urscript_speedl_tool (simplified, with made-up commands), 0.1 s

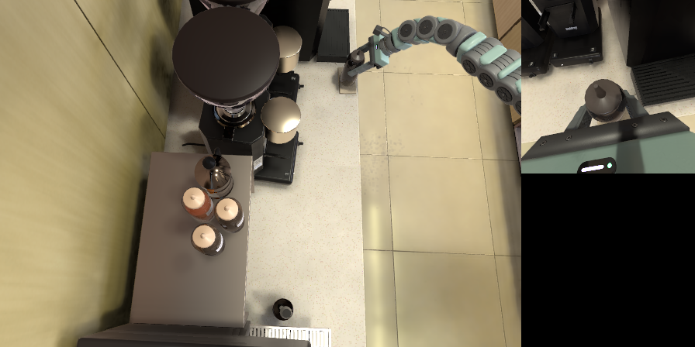R 346 1273 800, -62 79 1, 2 0 100, 60. Base. Camera 1398, 0 96 28, 100 0 0

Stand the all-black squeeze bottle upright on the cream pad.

speedl(in_tool([0.001, 0.000, 0.007, 0.00, 0.00, 0.00]), a=5)
rq_move(35)
set_base([0.000, 0.000, 0.00])
